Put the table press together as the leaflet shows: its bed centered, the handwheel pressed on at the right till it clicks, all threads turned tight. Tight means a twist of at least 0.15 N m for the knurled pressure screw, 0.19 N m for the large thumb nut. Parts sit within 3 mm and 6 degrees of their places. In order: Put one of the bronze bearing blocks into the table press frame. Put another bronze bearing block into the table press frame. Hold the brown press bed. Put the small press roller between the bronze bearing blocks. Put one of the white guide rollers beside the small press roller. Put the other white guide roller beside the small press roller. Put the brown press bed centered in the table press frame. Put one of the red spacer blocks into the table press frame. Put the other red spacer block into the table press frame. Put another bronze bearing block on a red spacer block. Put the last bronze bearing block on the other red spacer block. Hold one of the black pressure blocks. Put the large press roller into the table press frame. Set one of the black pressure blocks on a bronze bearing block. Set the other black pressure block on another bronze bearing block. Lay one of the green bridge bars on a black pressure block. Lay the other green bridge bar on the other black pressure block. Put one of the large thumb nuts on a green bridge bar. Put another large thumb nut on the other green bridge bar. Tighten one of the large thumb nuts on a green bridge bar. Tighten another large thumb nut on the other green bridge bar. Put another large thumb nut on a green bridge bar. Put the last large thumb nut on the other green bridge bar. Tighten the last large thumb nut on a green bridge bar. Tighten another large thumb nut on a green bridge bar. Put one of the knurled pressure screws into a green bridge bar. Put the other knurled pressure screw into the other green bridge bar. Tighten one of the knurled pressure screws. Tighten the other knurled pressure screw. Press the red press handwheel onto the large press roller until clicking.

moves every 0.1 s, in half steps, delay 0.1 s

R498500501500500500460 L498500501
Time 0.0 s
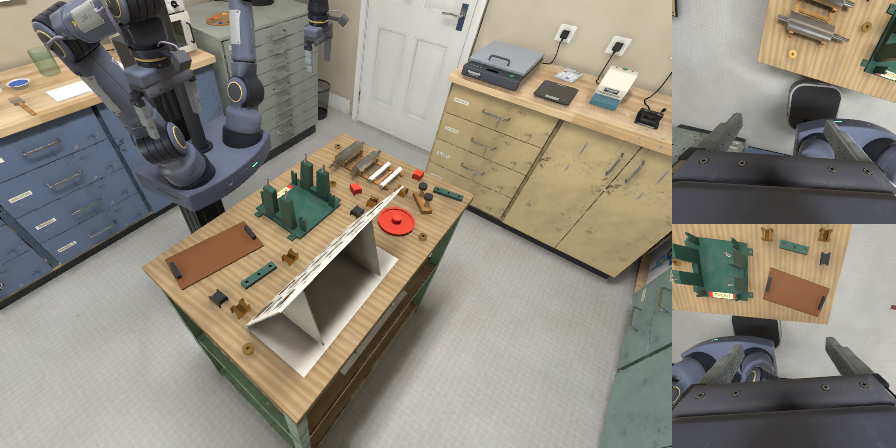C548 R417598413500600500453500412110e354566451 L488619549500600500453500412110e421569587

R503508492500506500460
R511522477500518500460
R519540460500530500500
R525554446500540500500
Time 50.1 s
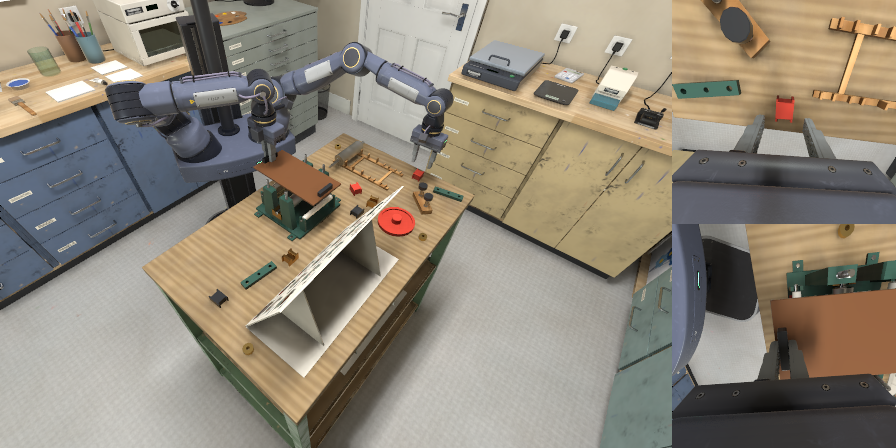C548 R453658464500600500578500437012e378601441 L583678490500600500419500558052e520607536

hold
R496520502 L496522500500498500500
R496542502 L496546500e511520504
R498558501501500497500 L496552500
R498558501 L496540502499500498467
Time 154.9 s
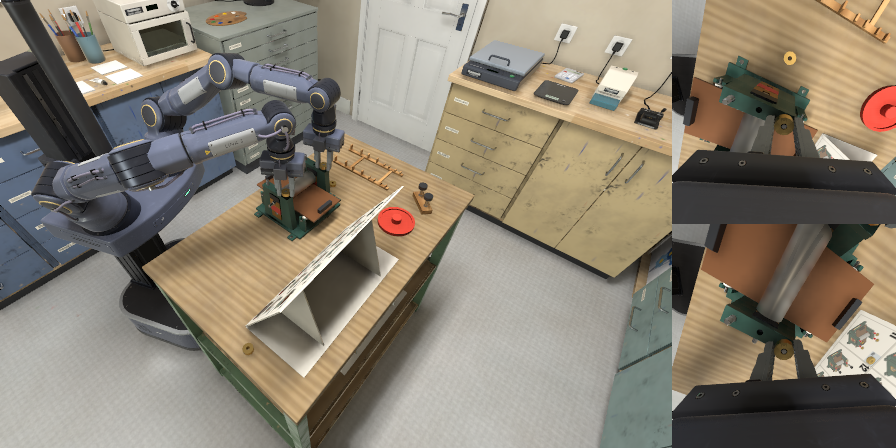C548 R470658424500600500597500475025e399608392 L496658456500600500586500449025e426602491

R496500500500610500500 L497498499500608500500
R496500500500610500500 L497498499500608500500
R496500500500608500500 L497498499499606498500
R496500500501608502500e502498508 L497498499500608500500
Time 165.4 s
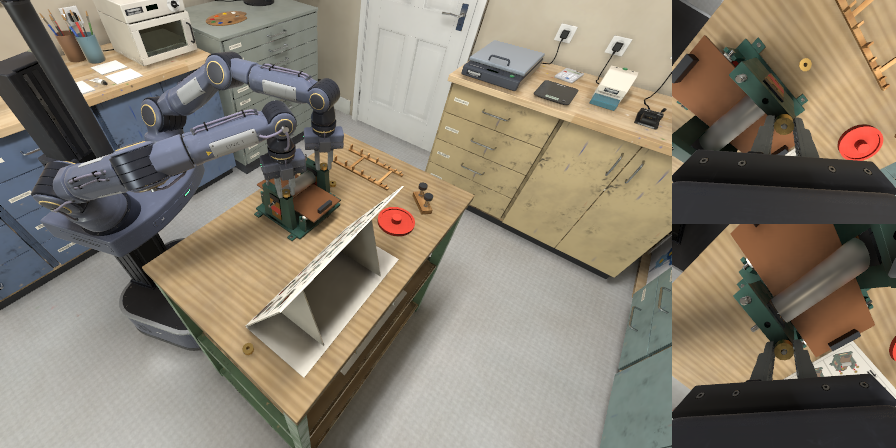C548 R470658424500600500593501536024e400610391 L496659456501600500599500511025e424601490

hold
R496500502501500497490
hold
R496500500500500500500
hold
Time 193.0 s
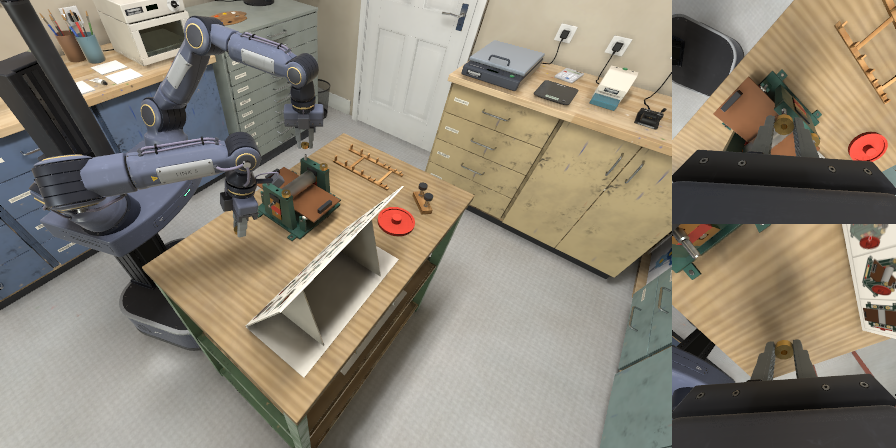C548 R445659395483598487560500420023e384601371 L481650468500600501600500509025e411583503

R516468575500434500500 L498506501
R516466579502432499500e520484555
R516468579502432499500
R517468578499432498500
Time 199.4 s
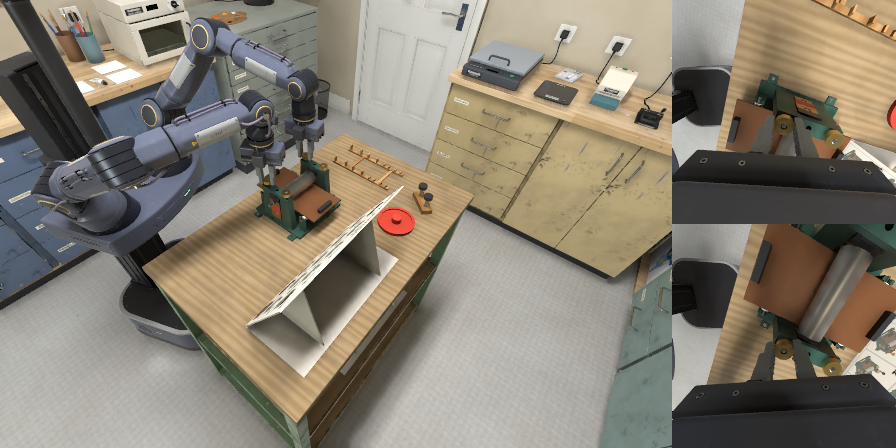C548 R455658436500600500594500467023e394603387 L481658468500600500583500444025e414585507

R497500499500606500500e495488509 L497500499500606500500
R497500499500604500500 L497500499500606500500
R497500499500606500500 L497500499500606500500
R497500499500602500500e496488511 L497500499500604500500
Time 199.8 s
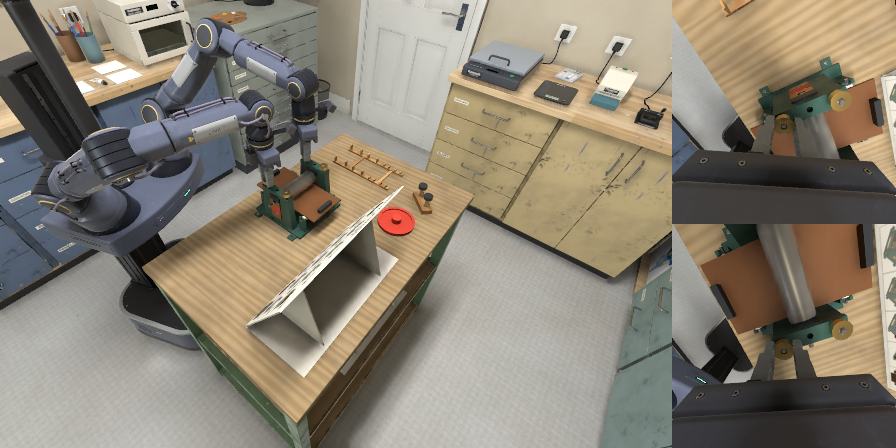C548 R456658436500600500543500410023e392600389 L481658468500600500518500402025e416587510

R497500499500604500500 L497500499500604500500
R497498499500606500500 L499500498500604500500
R497500499500606500500 L499500498500606500500e515518517
R497500499500604500500 L498500496500606500500
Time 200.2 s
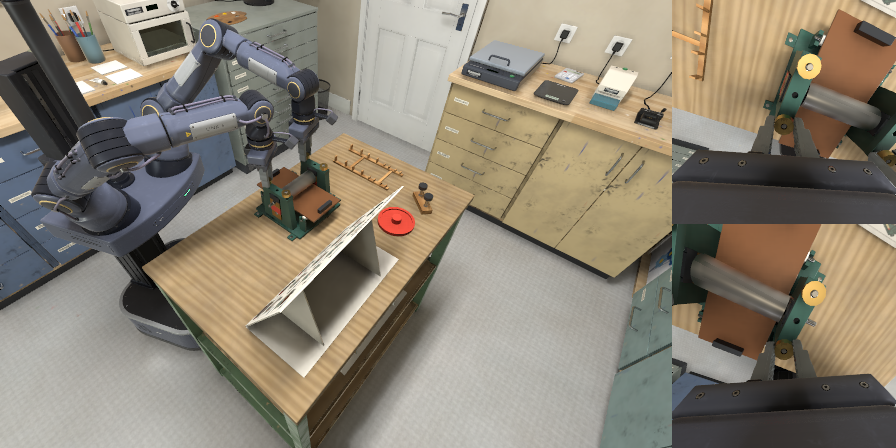C548 R456658436500600500467500406023e391596391 L481658468500600500444500417025e418589513

R497500499500604500500e497492512 L498500496500606500500
R497500499500606500500 L498500496500606500500
R497500499500606500500 L498500496500606500500
R497500499500604500500 L496500497497604499500
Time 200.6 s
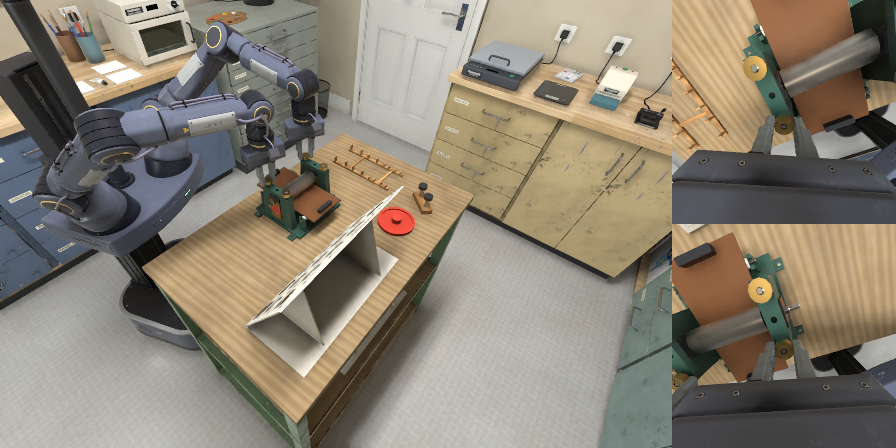C548 R455658436500600500410500457023e389593395 L481658468500600501402500481025e420592516

R497500499500606500500e495490513 L496500497497604499500
R497500499500606500500 L496500497500606500500
R497500499500606500500 L496500497500608500500
R497500499500600500513 L496500497500602500511
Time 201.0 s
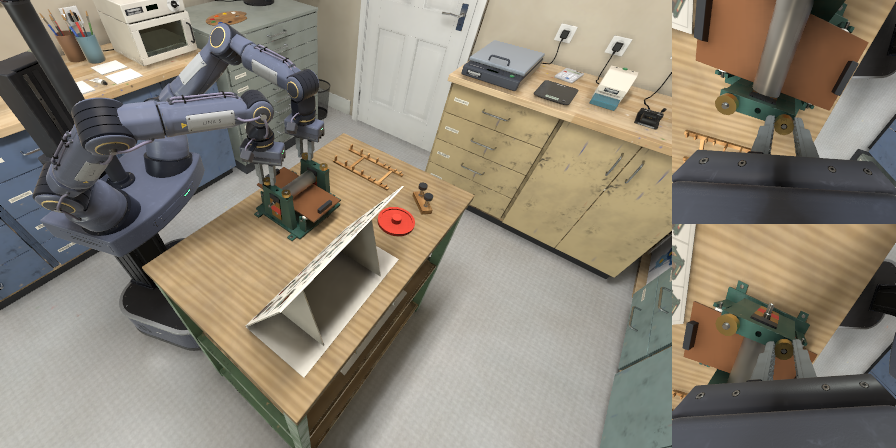C548 R455658436500600500406500533023e387590398 L481658468500600500417500556025e421594519

R497500499500584500500e497496512 L496500497500584500500e513518509
R497500499500556500500 L496500497500556500500
R497500499500510500500 L496500497498508501500
R497498499500464500500 L496500497498464501500
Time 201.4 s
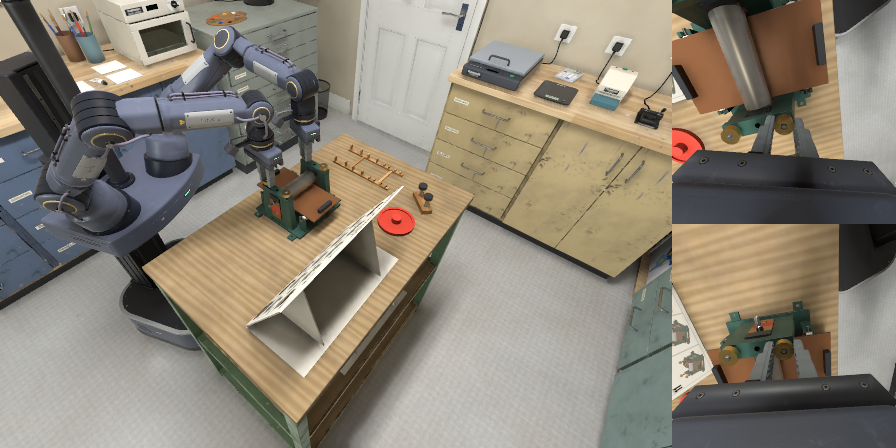C548 R455658436500600500426500567036e387589400 L481658468500600500446500584036e423596520

R497498499500424500500 L497498499500426500500
R497498499500402500500 L497498499500402500500
R497498499500394500500e512518479 L497498499500394500500
R497498499500392500500 L498498501500392500500
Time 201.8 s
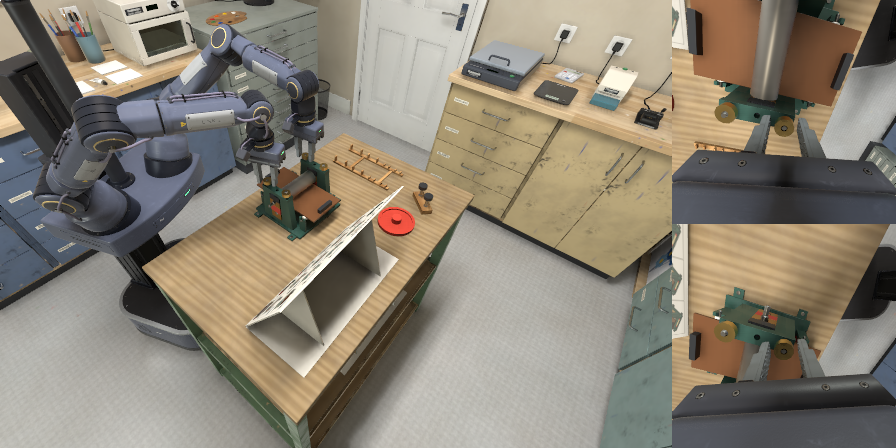C548 R455658436500600500400500508036e388591397 L481658468500600500406500533036e421593518

R497500499500390500500 L497498499500388500500
R498500501500392500500 L497498499500392500500
R498498501500388500500e512522483 L498498501500390500500e496494487
R499498498500390500500 L498498501500390500500
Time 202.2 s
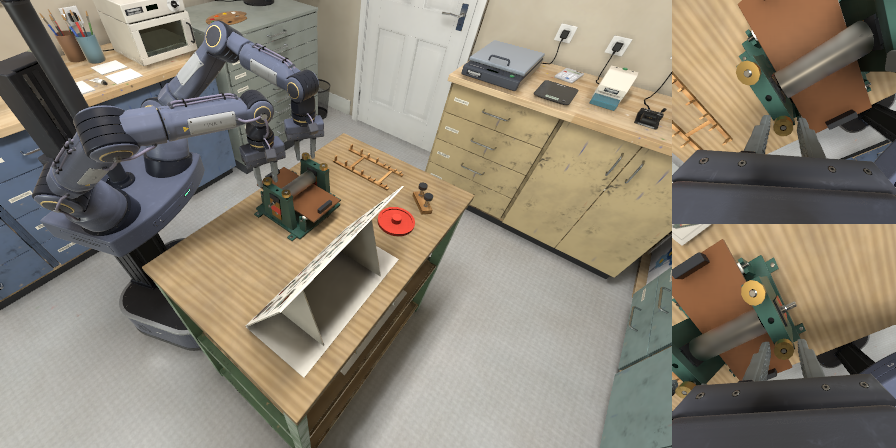C548 R455658436500600499427500432036e390595393 L481658468500600500412500453036e419591515

R497500499500392500500 L498498501500390500500
R497498499500390500500 L497498499500390500500
R497498499500388500500e513522485 L497498499500390500500
R497500499500390500500 L497498499500390500500
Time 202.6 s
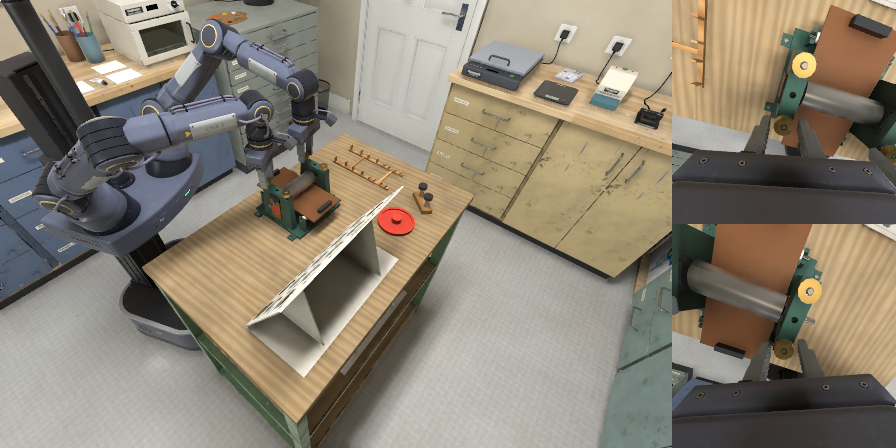C548 R455658436500600500500500400036e392598390 L481658468500600500474500403036e417588512

R498500501500394500500 L497498499500392500500
R498498501500390500500 L497498499500390500500
R498498501500390500500e513522489 L497498499500390500500e498498486
R497500499500390500500 L498498501500390500500
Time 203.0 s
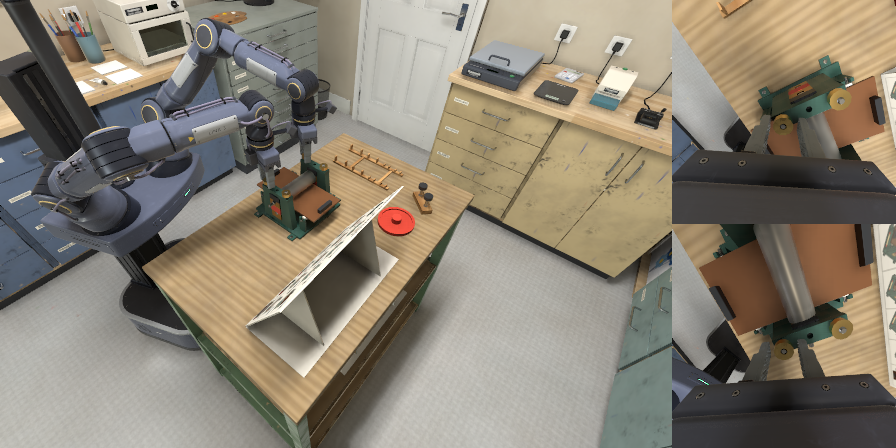C548 R456658436500600500573500431036e394602388 L481658468500600500553500415036e415586508

R497500499500390500500 L498500501500390500500
R496498502500392500500e510520493 L497498499500392500500
R497498499500390500500 L496498500500390500500
R499500498500396500480 L497498499500396500480
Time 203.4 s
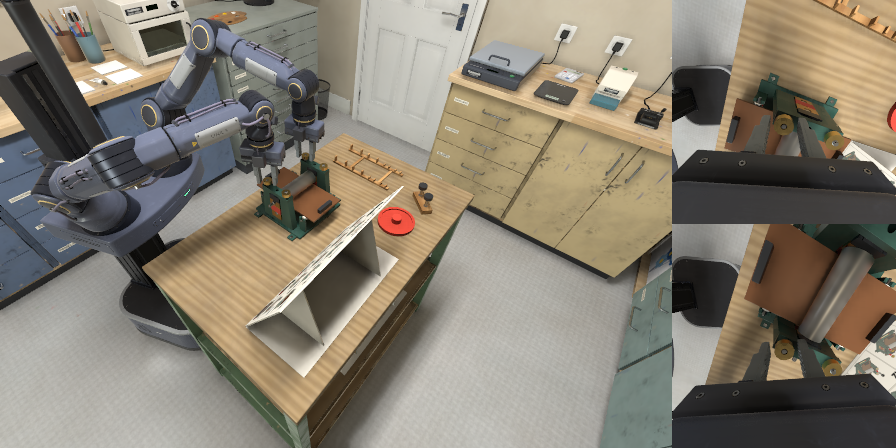C548 R455658436500600500600500506036e395606386 L481658468500600500598500480036e413585505

R497498499500412500500 L497498499500414500500
R496498500500438500500e506516495 L498498501500440500500
R498498501499468498500 L498498501500468500500
R496500502500490500500 L497500499500488500500
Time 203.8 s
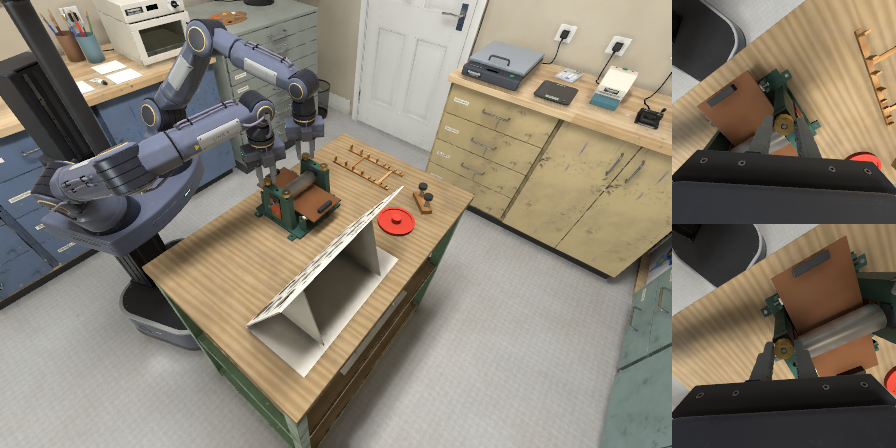C548 R456658436500600500585500552025e397608385 L481658468499600500596501528024e412584502

hold
hold
hold
L496500500500502500490
hold
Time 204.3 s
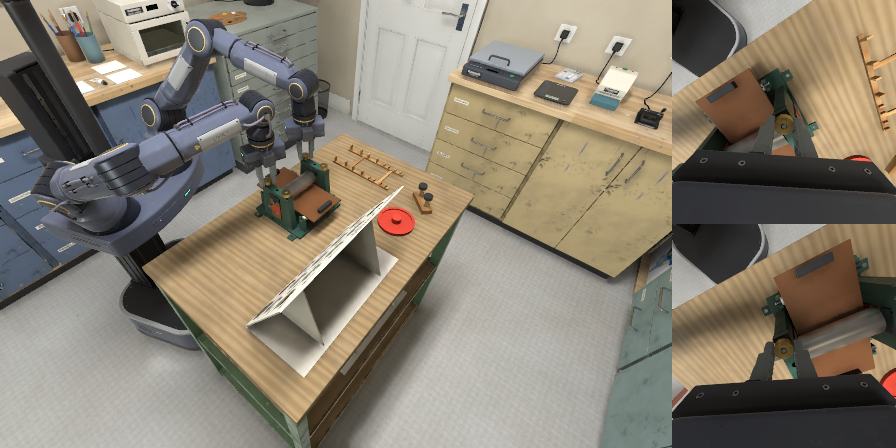C548 R456658436500600500585500553025e397608385 L481658468500600500596500529023e412584502

L496500500500500500500
hold
R496500502502504499500 L497500499500504500500
R496500502502524499500 L497500499500522500500
R496500502500548500500 L497500499500546500500
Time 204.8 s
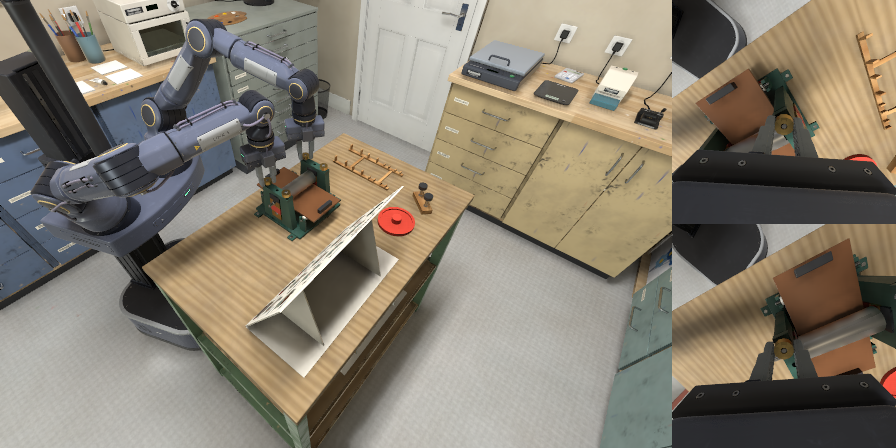C548 R456658436500600500589500547025e396608385 L481658468500600500597500523023e412584502

R496500502500576500500 L496500500500576500500
R498500501500600500500e494488505 L497500499500600500500
R498500501500608500500 L497500499500608500500
R498500501500608500500 L497500499499608498500
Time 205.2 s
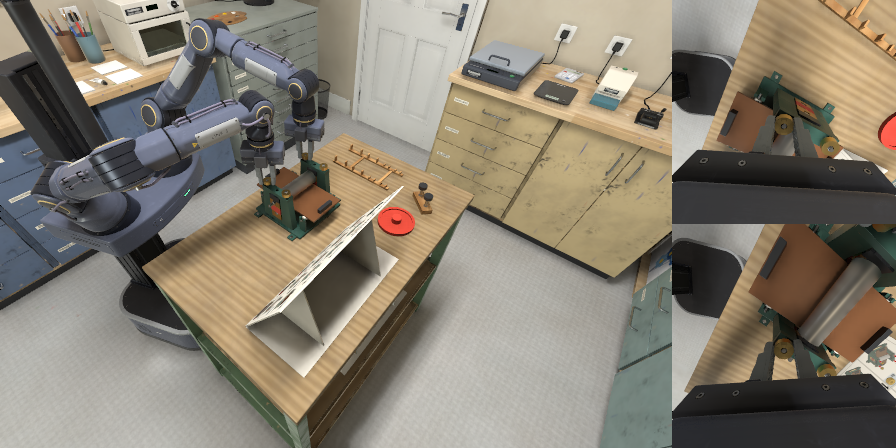C548 R455658436500600500598500482025e395604386 L481658468500600500591500458023e414585505

R498500501500610500500e495488507 L497500499500610500500e513512523
R498500501500610500500 L497500499500610500500
R498500501500608500500 L497500499500610500500
R498500501500608500500 L499500498500610500500
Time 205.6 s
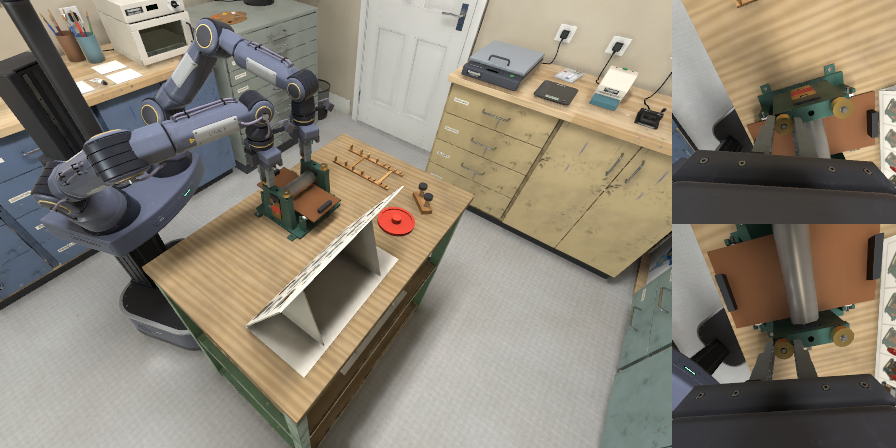C548 R455658436500600500553500415025e393601388 L481658468500600501530500405023e416587510

R498500501500608500500e494488512 L499500498498608501500
R498500501500608500500 L499500498500608500500
R498500501500610500500 L499500498500610500500
R498500501500610500500e494488512 L499500498500610500500
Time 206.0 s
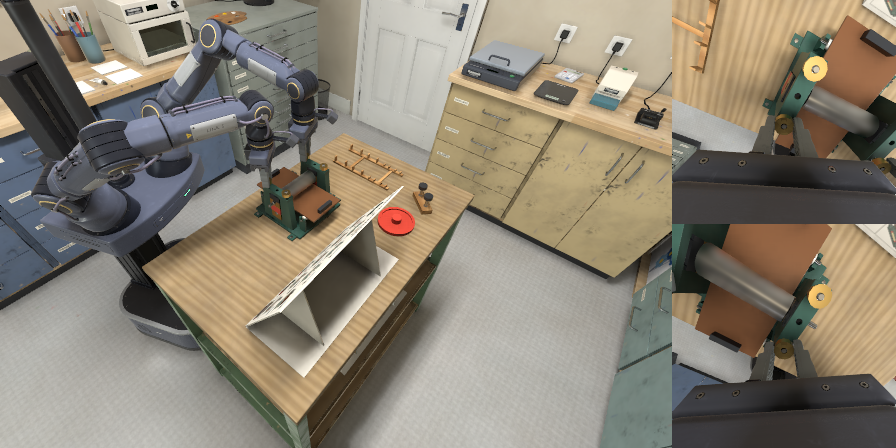C548 R455658436500600500474500403025e391597391 L481658468500600500450500413023e418589513

R499500498500608500500 L498500496500608500500
R499500498500608500500 L498500496500608500500
R499500498500610500500 L498500496500610500500
R497500499500612500500e494490516 L498500496500610500500e516520515
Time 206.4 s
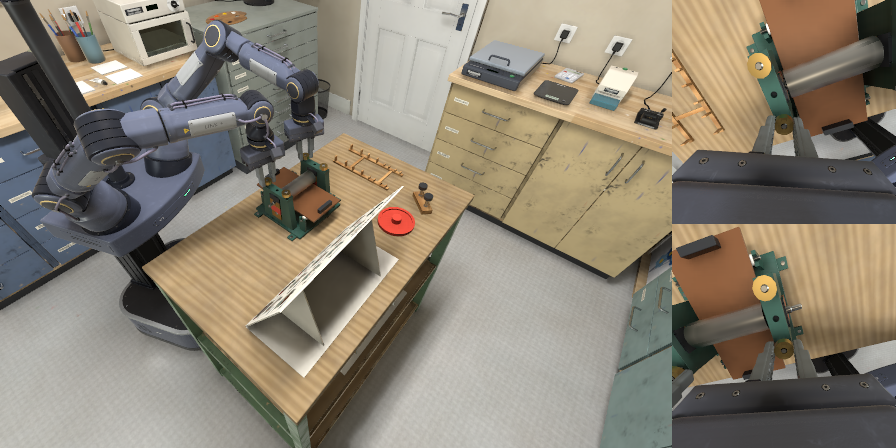C548 R455658436500600500412500452025e389593394 L481658468500600500403500476023e419591516

R497500499500610500500 L498500496500610500500
R497500499500608500500 L498500496500610500500
R497500499498608501500 L496500497500610500500
R497500499500606500511e496492515 L496500495500606500513
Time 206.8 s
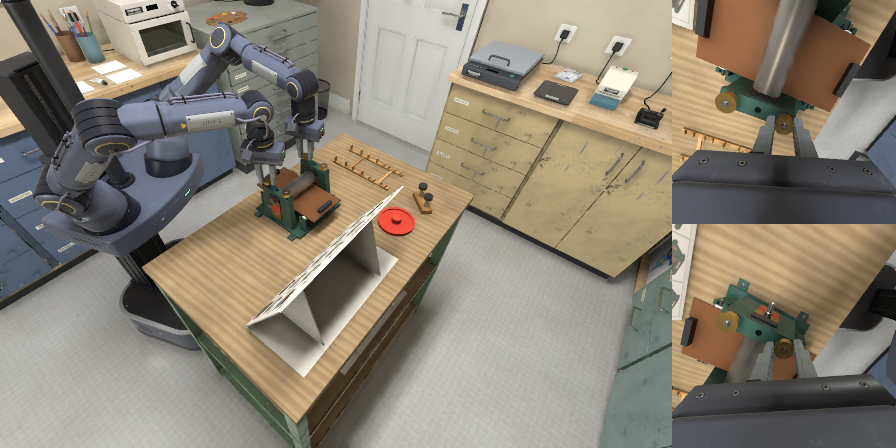C548 R456658436500600500405500531025e387590398 L481658468501600500416500554023e421594519

R497500499500588500500 L496500495501588502500
R497500499500560500500 L496500495501560502500
R497500499500512500500 L496500497500512500500
R497500499500464500500 L497498499500464500500
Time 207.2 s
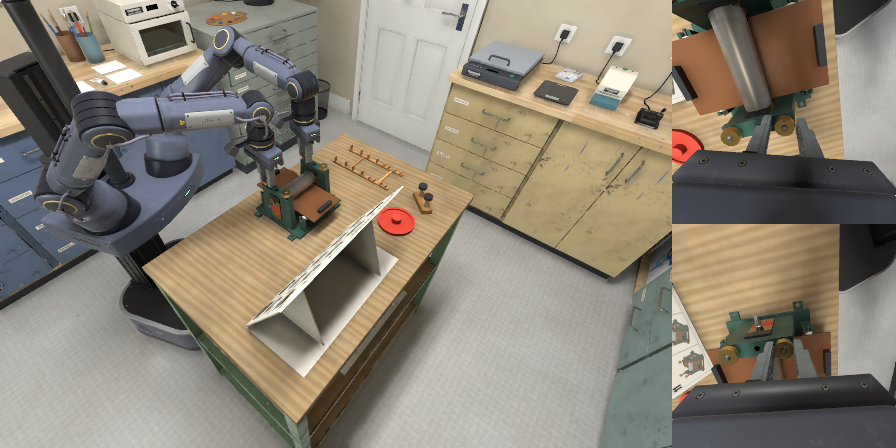C548 R456658436500600500426500567036e387589400 L481659468500600500445500584036e423596520

R496498497500426500500 L497496499500426500500
R497498499500402500500e511516481 L498498501500402500500e497492493
R497498499500392500500 L498498501500392500500
R499500498500390500500 L497498499500390500500
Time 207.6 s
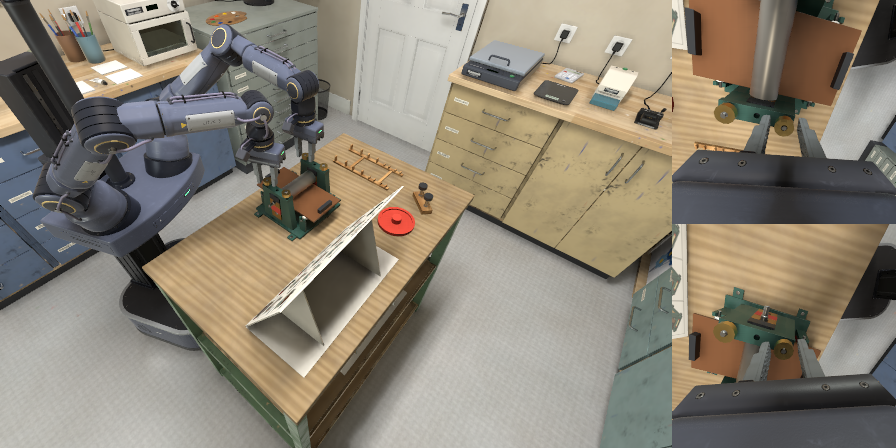C548 R455658436500600500400500507036e388592397 L481659468500600500405500533036e421594518

R497498499500390500500e511518481 L497498499500390500500
R497498499500392500500 L497498499500392500500
R497500499500392500500 L497498499500392500500
R498500501500392500500 L498498501500390500500
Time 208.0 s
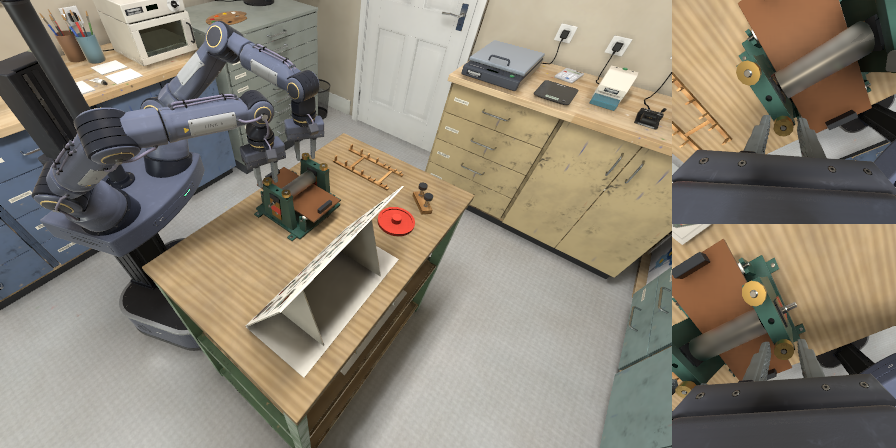C548 R455658436500600500427500431036e390595393 L481658468500600500412500452036e419591515

R498498501500394500500e510522484 L498498501500392500500
R497498499500390500500 L497498499502392499500
R497500499500392500500 L497498499502392499500e496496487
R497498499500390500500 L497498499500390500500
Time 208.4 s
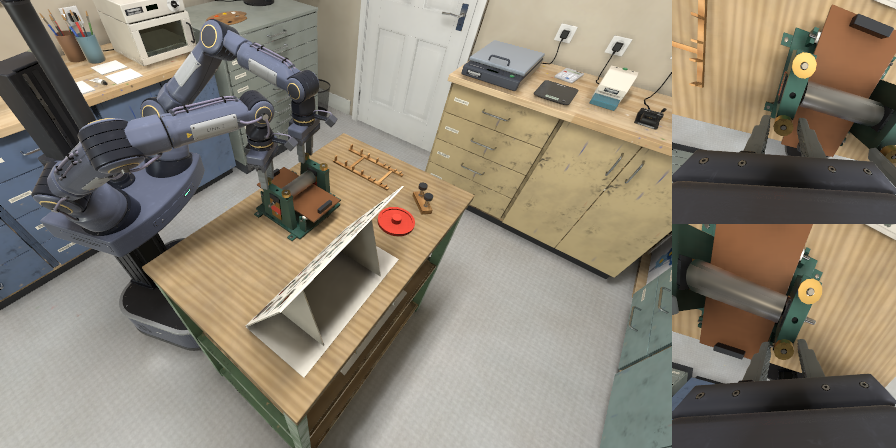C548 R456658436500600500500500400036e392598390 L481658468500600500474500403036e417588512

R497498499500390500500 L498500501500392500500
R497500499500392500500e512522488 L497498499500392500500
R498500501500392500500 L497498499500392500500
R498498501500392500500 L498498501499392498500
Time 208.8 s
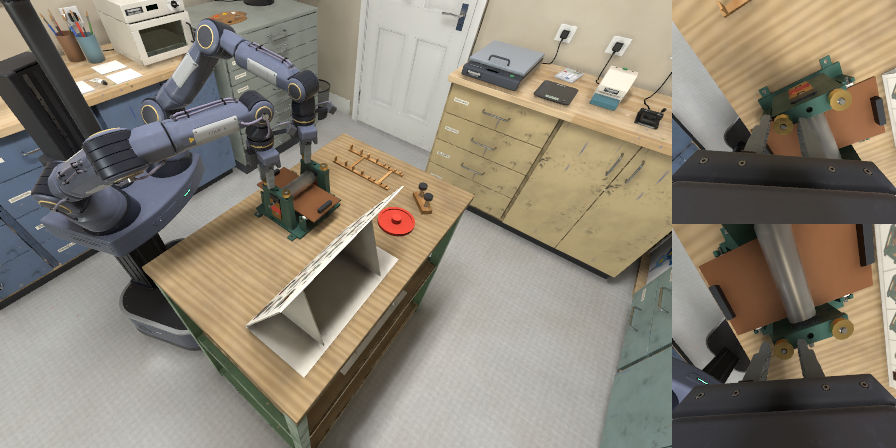C548 R456658436500600500573500432036e394602388 L481658468499600500553501415036e415587508

R498498501500392500500e509520491 L497498499499392498500
R497500499500390500500 L496498500500390500500
R497500499500392500500 L498500501500390500500
R498498501500394500480e508520494 L498498501500394500480
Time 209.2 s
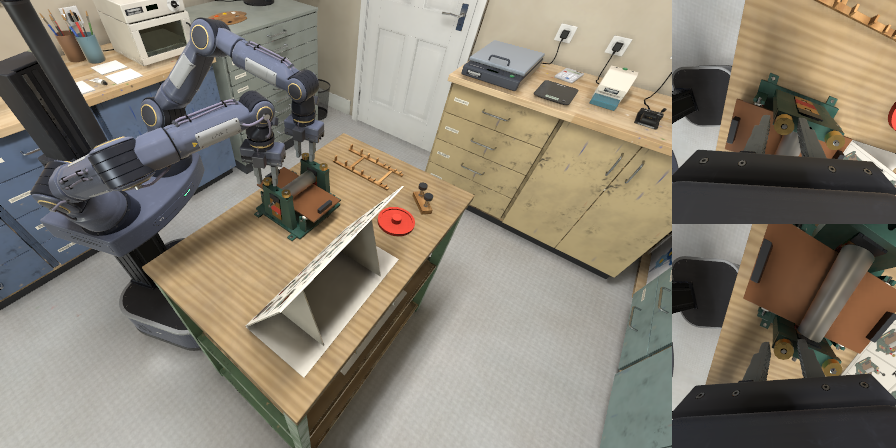C548 R455659436500600500600500507036e395606386 L481659468500600500598500481036e413585504

R497498499500414500500 L497498499500416500500
R497500499500438500500 L497498499500438500500
R498500501502468499500 L497498499500468500500
L498498501500488500500
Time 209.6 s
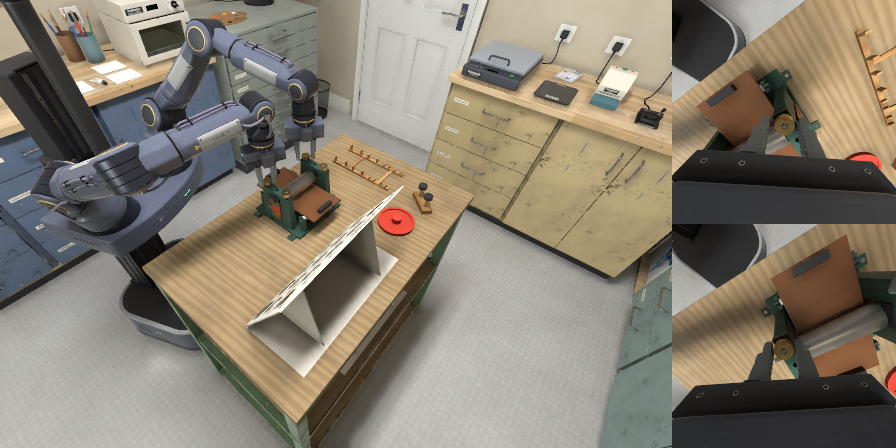C548 R456658436500600500585500552025e396608385 L481658468500600500596500528027e412584502

R497498499500498500500
hold
hold
hold
R497498499499524498500 L496498500500524500500
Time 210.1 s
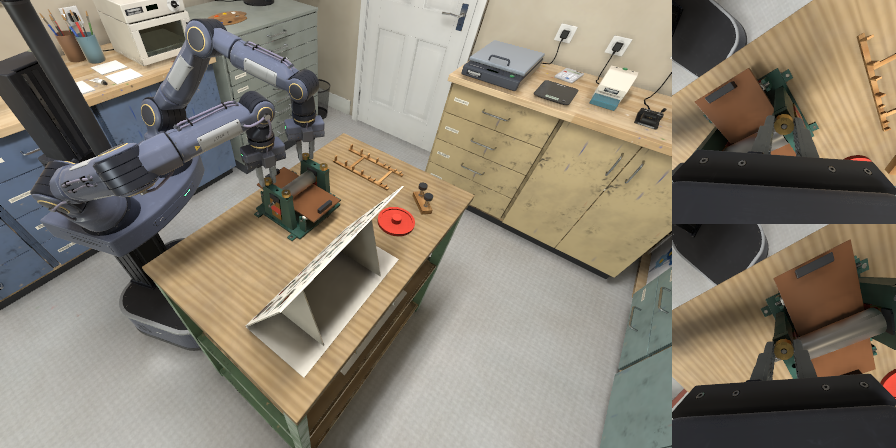C548 R456658436499600500585500553024e396608385 L481658468500600500596500529025e412584502

R498498501499550498500 L496498500500550500500
R496498502500578500490e498496505 L496498500500578500500e510510517
R496498502500598500500 L496498500500598500500
R496498502500606500500 L497498499500608500500
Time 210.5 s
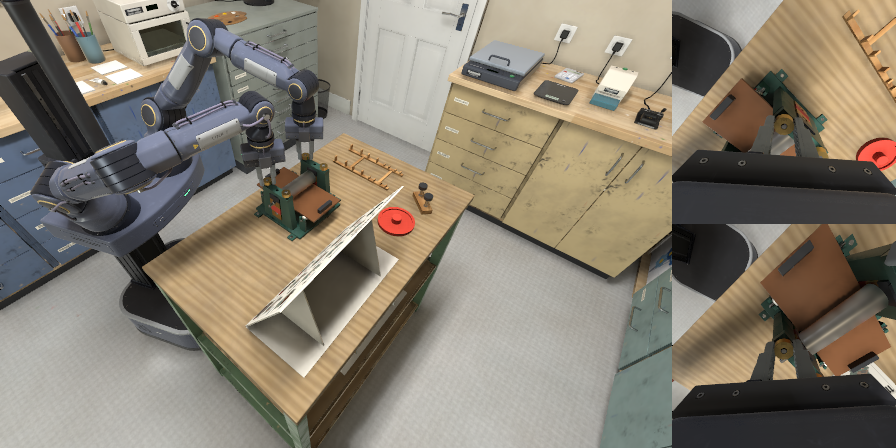C548 R456659436500600500599500512024e395606386 L481658468500600500599500487025e413585505

R498498501500610500500 L497498499500610500500
R498498501500608500500e495488509 L498498501500608500500
R498498501500610500500 L498498501500610500500
R498498501500608500500 L499498498500608500500
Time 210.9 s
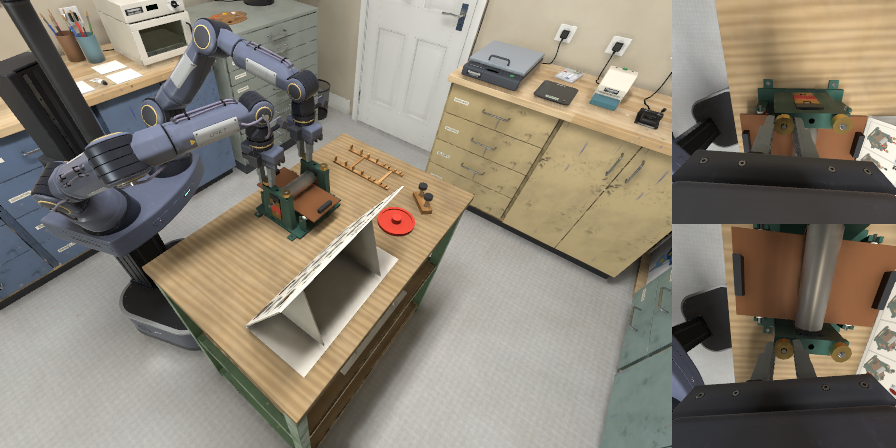C548 R455659436500600500576500435023e393602388 L481658468500600500557500418025e415586509

R498498501500608500500e495488509 L499498498500608500500
R498498501500608500500 L499498498500608500500
R498498501500608500500 L499498498500608500500e516516519
R500498500500608500500 L499498498500608500500
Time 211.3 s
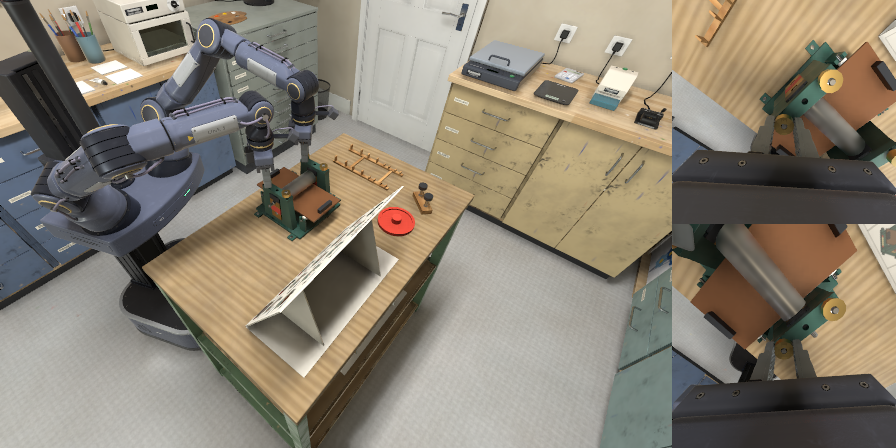C548 R455659436500600500506500400023e392598390 L481658468500600501480501402025e417588513

R500498500500610500500 L499498498500610500500
R500498500499610498500e493488512 L498498496498610501500
R499498498499610498500 L498498496498610501500
R499498498500610500500 L498498496500610500500
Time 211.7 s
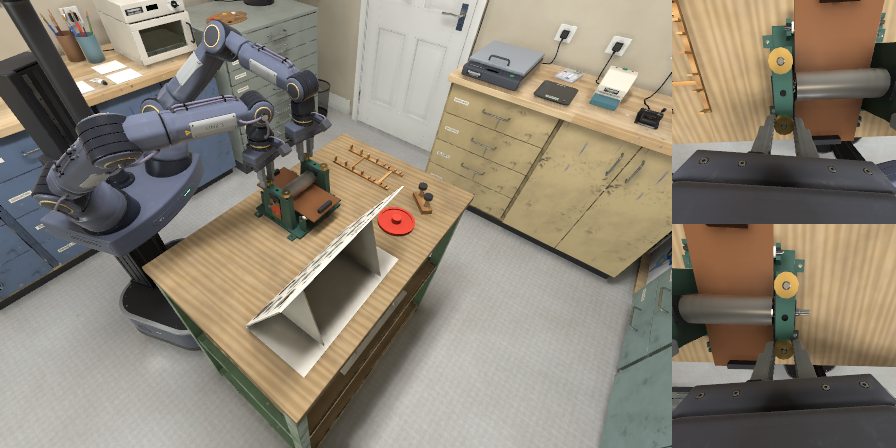C548 R455659436500600500431500427023e390595393 L481659468500600500415500447025e419591516

R499498498500610500500 L498500496500612500500
R499498498499610498500e494488516 L498500496498610501500
R497498499499610498500 L497500495498608501500
R497498499500610500500 L496500495500610500500
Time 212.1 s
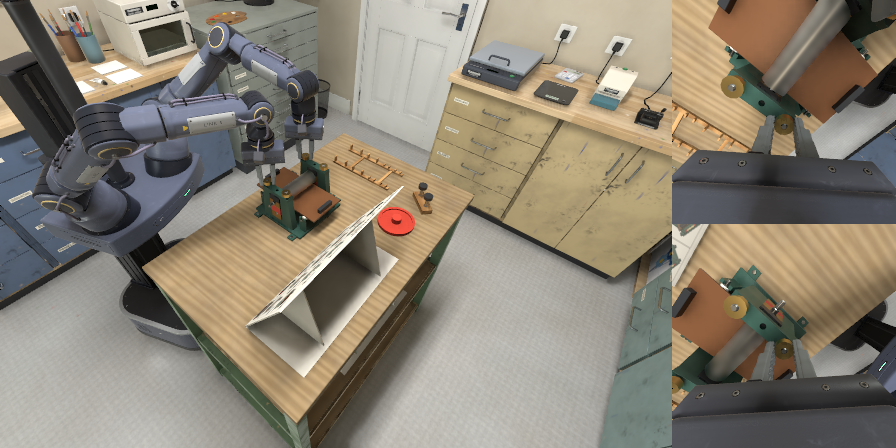C548 R455659436500600500400500502023e388592397 L481659468500600500404500527025e421594518

R497498499500604500513 L496500495500606500511
R497498499500586500500e497494512 L496500495498588501500
R496498497498558501500 L496498495498558501500
R496498497498510501500 L496498495500510500500
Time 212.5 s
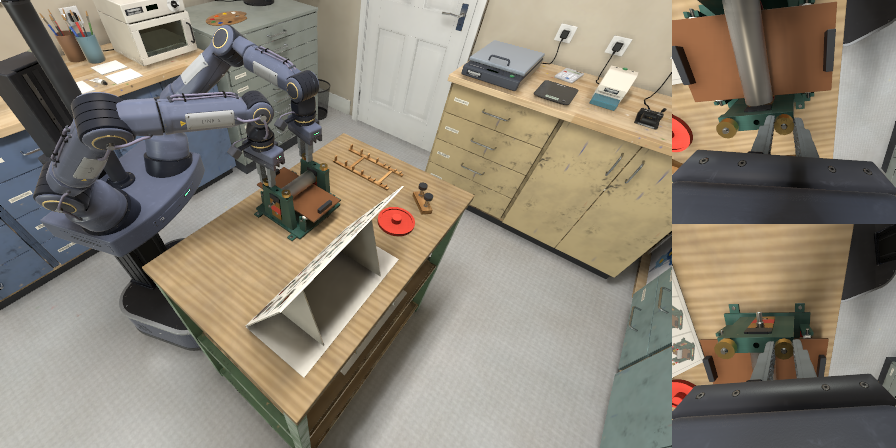C548 R456659436500600500424500565024e387589399 L481659468500600500444500583025e423596520

R497498499500464500500 L496498497500464500500e503504496
R497500499500426500500 L497500499500426500500
R497500499500402500500 L497500499500402500500
R497498499500392500500e512518479 L497498499500394500500
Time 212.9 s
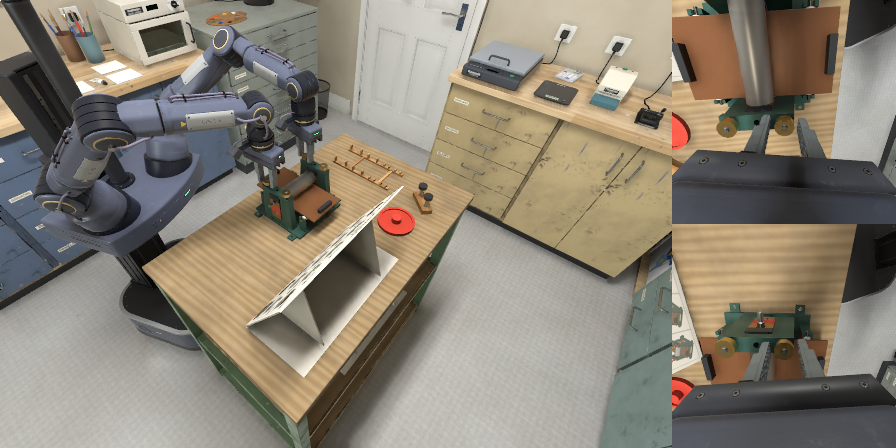C548 R455659436500600499407500536036e388591398 L481659468500600500419500559036e422594519

R497498499500392500500 L496498502500392500500
R497500499500392500500 L497498499500392500500
R498500501502390499500 L497498499500390500500
R497498499500392500500 L497498499500392500500
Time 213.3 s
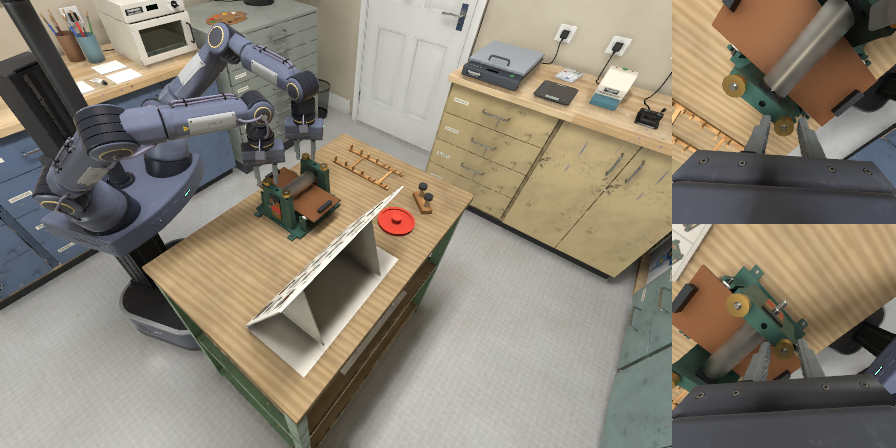C548 R455659436500600499410500457036e389594394 L481659468500600500402500482036e420591516

R497498499500392500500e512522483 L497498499500392500500e497494488
R497498499500392500500 L498498501500390500500
R499500498500390500500 L497498499500388500500
R497500499500392500500 L497498499500392500500
